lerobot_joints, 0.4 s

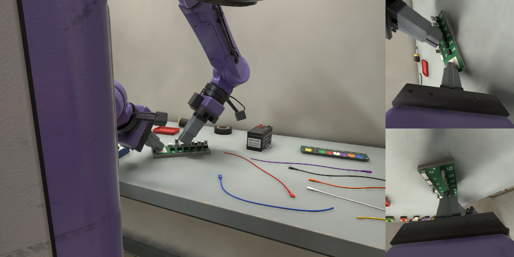R joints 112 4 -37 78 -140 93 2, 524 -361 42, 4 57 -82, -100 6 0, 3. L joints 72 -16 80 56 -126 -40 146, 536 -288 26, 49 -59 -64, -41 50 -77, 0. Torso joints 735. Camera -106 -162 236, 92 -32 -25, -33 -95 1
{"right_j1.pos": 112.0, "right_j2.pos": 4.1, "right_j3.pos": -36.8, "right_j4.pos": 78.0, "right_j5.pos": -139.7, "right_j6.pos": 92.8, "right_j7.pos": 2.0, "right_grip.pos": 3, "left_j1.pos": 71.7, "left_j2.pos": -16.3, "left_j3.pos": 80.3, "left_j4.pos": 55.6, "left_j5.pos": -126.4, "left_j6.pos": -39.9, "left_j7.pos": 145.9, "left_grip.pos": 0, "t1.pos": 734.7}

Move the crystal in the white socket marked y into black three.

{"right_j1.pos": 111.0, "right_j2.pos": 4.4, "right_j3.pos": -36.8, "right_j4.pos": 76.4, "right_j5.pos": -140.2, "right_j6.pos": 93.5, "right_j7.pos": 2.8, "right_grip.pos": 16, "left_j1.pos": 70.7, "left_j2.pos": -18.4, "left_j3.pos": 79.3, "left_j4.pos": 51.3, "left_j5.pos": -122.3, "left_j6.pos": -39.4, "left_j7.pos": 141.8, "left_grip.pos": 0, "t1.pos": 733.0}
